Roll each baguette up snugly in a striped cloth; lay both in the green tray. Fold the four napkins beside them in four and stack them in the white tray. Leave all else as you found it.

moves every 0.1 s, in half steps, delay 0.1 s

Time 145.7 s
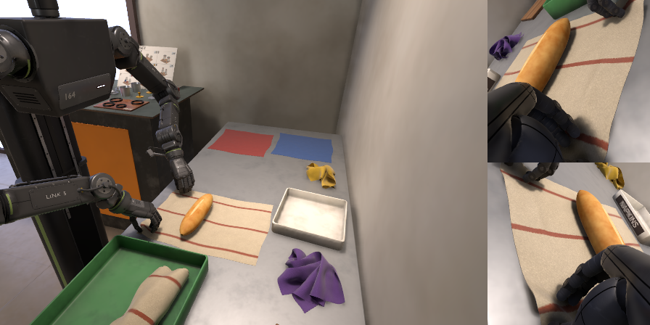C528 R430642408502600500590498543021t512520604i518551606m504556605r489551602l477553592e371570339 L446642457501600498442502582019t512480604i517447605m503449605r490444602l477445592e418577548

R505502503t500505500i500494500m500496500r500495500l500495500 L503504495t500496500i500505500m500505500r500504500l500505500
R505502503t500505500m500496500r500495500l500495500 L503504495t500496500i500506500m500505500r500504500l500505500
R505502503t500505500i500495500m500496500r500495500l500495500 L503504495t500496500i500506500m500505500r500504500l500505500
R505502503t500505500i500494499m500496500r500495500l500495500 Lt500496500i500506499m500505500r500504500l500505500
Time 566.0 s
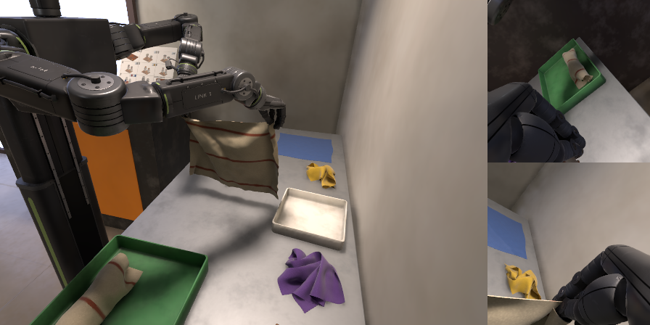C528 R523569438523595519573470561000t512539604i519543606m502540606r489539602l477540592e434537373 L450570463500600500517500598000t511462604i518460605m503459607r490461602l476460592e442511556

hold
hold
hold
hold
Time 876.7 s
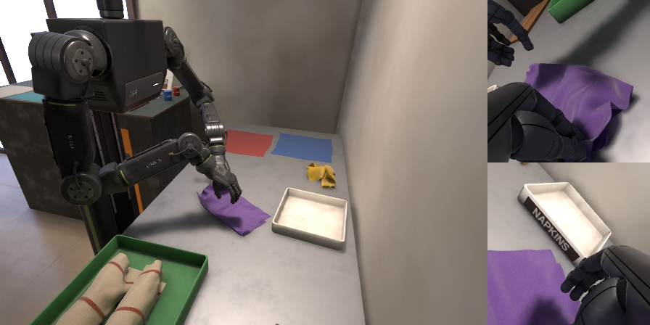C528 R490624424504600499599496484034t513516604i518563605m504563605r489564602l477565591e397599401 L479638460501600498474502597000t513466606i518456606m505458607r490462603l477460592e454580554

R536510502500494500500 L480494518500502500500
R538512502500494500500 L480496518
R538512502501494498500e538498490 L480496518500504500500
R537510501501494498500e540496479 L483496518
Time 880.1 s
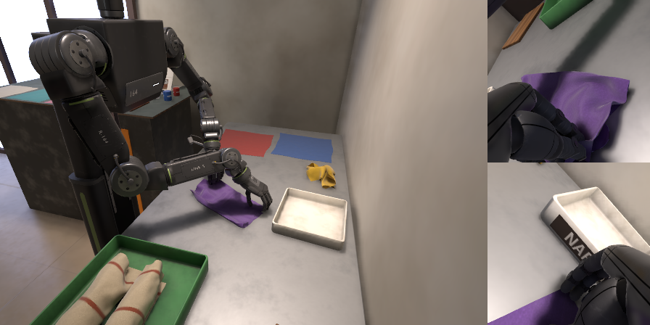C528 R516642438503600500598497483034t512516604i518563605m504563605r489564602l477565591e425596406 L473637467500600498478502597000t513466606i518456606m505458607r490462603l477460592e452575560

hold
Rt500502500i500498500m500498500r500497500l500496500
Rt500504500i500496500m500495500r500495500l500494500
Ri500496500l500494500
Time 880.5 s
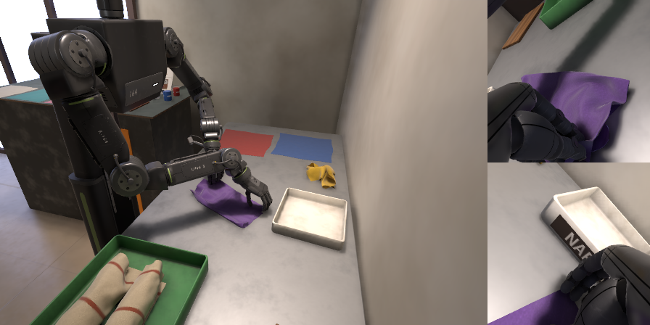C528 R516642438502600500598498483033t512516604i518562605m504562605r489562602l477563591e425596406 L473637467500600498478502597000t513466606i518456606m505458607r490462603l477460592e452575560

Ri500496500m500495500r500495500l500494500
Rt501504500i500496500m500495500r500496500l500495500
Ri500496500m500495500r500496500l500495500
Ri500496500m500495500r500496500l500495500
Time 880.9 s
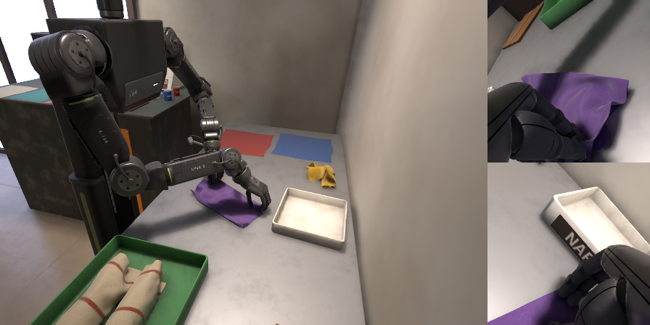C528 R516642438502600500598498483024t512519604i518556605m504555605r489556602l476555591e425596406 L473637467500600498478502597000t513466606i518456606m505458607r490462603l477460592e452575560

Rt500503500i500496500m500495500r500496500l501495500
Rt500504500i500496500m500495500r500495500l501495500
Ri500496500m500495500r500495500l500495500
Rt500504500i500496500m500495500r500495500l500496500
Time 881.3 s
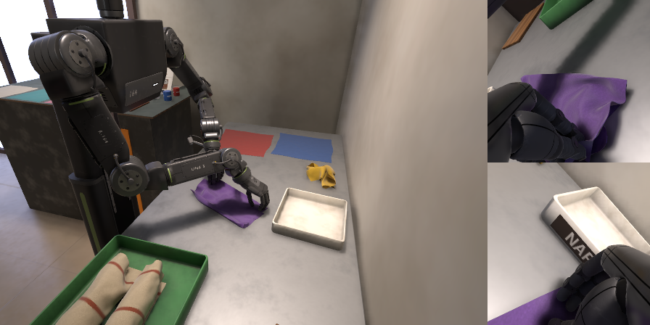C528 R516642438502600500598498483015t512522604i518551605m504549605r489551602l477549591e425596406 L473637467500600498478502597000t513466606i518456606m505458607r490462603l477460592e452575560

Rt501504500i500496500m500495500r500495500l500496500
Rt501504501i500495500m500495500r500495500l500495500
Rt500504501i500495500m500495500r500495500l500495500
Rt500505500i500495500m500495500r500495500l500496500
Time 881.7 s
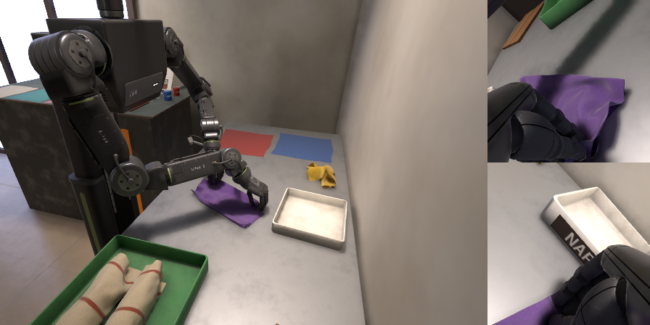C528 R516642438503600500598498483006t512526605i518546605m504543606r489545602l477543592e425596406 L473637467500600498478502597000t513466606i518456606m505458607r490462603l477460592e452575560

Rt500507500i500495500m500495500r500495500
Rt500507500i500495499
Rt500508499i500495498
Rt500509498i500496499m500497499
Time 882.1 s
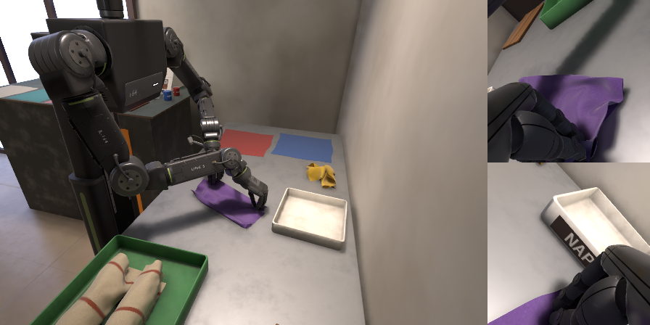C528 R516642438503600500598497483000t513530606i518540605m504539606r489539602l477540592e425596406 L473637467500600498478502597000t513466606i518455606m505457607r490462603l477460592e452575560

Rt501517494i499493497m500496497
Rt503525489i498489495m501494496
Rt503525488i498488494
Ri498487494
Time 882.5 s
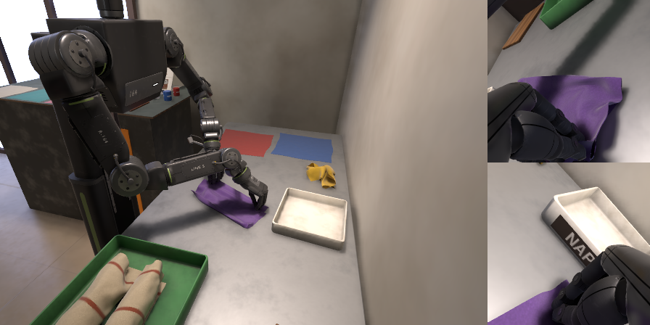C528 R516642439503600500598498483000t513535604i518540605m505536604r489539602l477540592e425596406 L473637467500600498478502597000t513466606i518455606m505457607r490462603l477460592e452575560

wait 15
R498502496
R498498496
R496492495
R497486494
R493476491 L497496498
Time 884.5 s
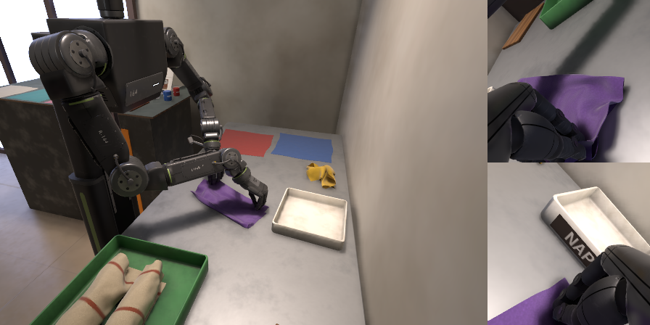C528 R516642438503600500598497483000t513535604i517540605m505536604r489539602l477540592e424596406 L473637467500600498478502597000t513466606i518455606m505457607r490462603l477460592e452575560

R493468489r500499500 L498494496498502499500
R491464483499500497500 L500486493498504499500
R490460478499498497500 L501480491498508499500
R487458471499498495500t502516493i500492496m498501498r500504500l500503500 L500470488498510499500
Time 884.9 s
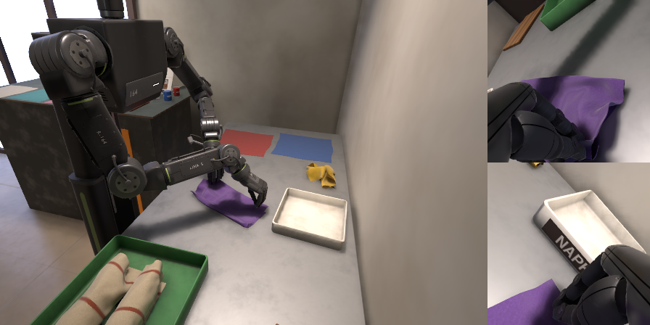C528 R515637437503600500598497483000t513535604i517540605m505536604r489538602l477540592e423596405 L473636466500600498478502598000t513466606i518455606m505457607r490462603l477460592e452575560

R485456466500496493500l500504500 L502464485497514498500
R484454460498496492500i499491496m499501499l500503500 L501456482496516500500
R483454458498496492500t501507497i498495498m500501501e481498457 L502454480494518499500
R483454458498496492500t500499500i498499500m500503502e483498455 L502452480496518500500
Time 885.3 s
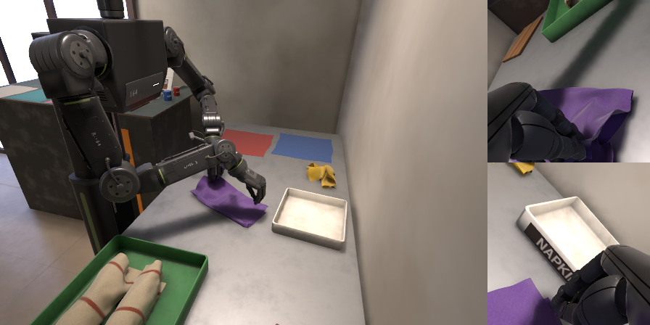C528 R513630431507600499599493485000t513538603i520542605m503538603r489542602l477543592e420597400 L474631464501600496486504599000t513466606i518455606m505457607r490462603l477460592e456574560

R484458460498496492500 L501454482496516500500
R486462464500496493500 L500460484496514500500
R489468471500498493500i500497499 L501466487496512500500
R492476479 L499474490497510501500
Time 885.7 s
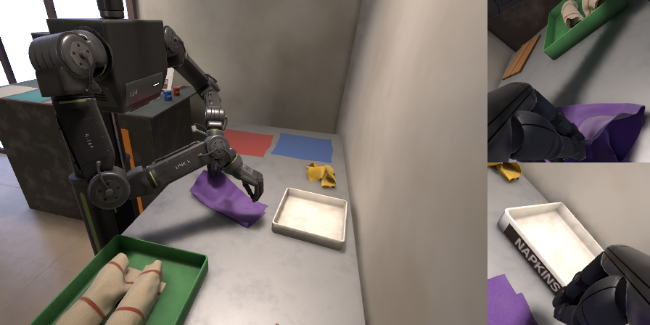C528 R511623425511599499598488487000t513536604i518543606m504540605r489542602l477544592e417596393 L474623461500600493495507600000t513466606i518455606m505457607r490462603l477460592e460572560

R493484484 L500482493
L499490495498504499500
hold
L498498499
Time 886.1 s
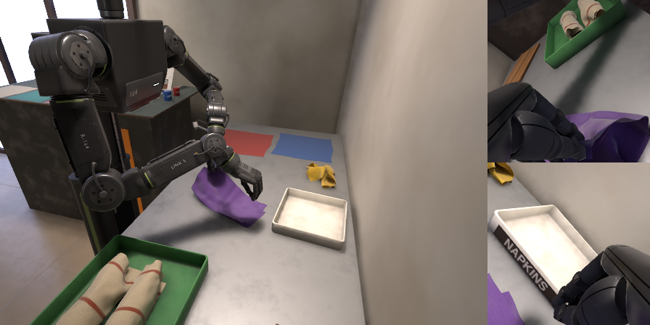C528 R510620422514599499598486487000t513535604i519543606m503540605r489542602l477544592e416596390 L474620460500600492499508600000t513466606i518455606m505457607r490462603l477460592e463571559

Rt500502499m500500499 L498498499500500500500
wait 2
R499500502t500499500i500501500m500503501r500503500l500502501 L497502501
R499502506500502500500t499489501i500511502m499513502r500512501l498510502
R501506514502506501500t500478501i501523501m499522502r500520501l499522501 L497506505500498500500
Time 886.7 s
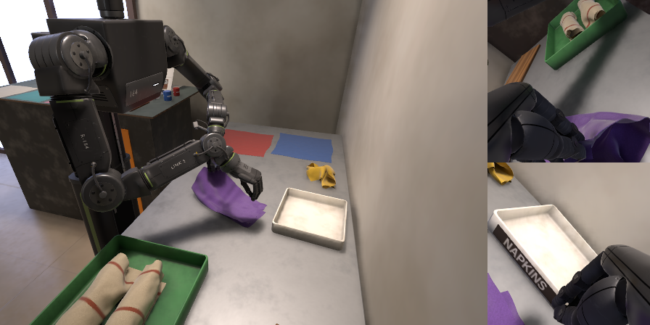C528 R510620422513599498598486487000t512535603i519543606m503541604r489543602l477544592e416596390 L475619460500600491500509600000t513466606i518455606m505457607r490462603l477460592e463571559

R503510523501510503500t500476500i500523500m500522500r500521500l501523499 L497508505502496501500
R505516531501514505500i499517498m501516499r501514499 L496512507503496499500
R506520536501516505500r501509499l501508499 L495514509503494499500
R506522541501518505500t501498500i499502499 L492516509503494499500
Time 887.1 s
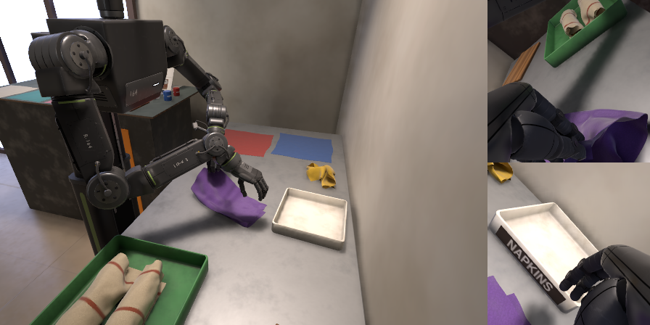C528 R511621425512599498598488483042t512511604i519567606m503565605r489565603l477568592e417597395 L474621461500600492498508600000t513466606i518455606m505457607r490462603l477460592e462571559

R507524544501520505500r500502500 L494518510503494499500
R509524545502520508500 L492518509503494499500
R509526545502520508500 L494518510503494499500
R508526542503520506500e529492538 L495516509502494501500
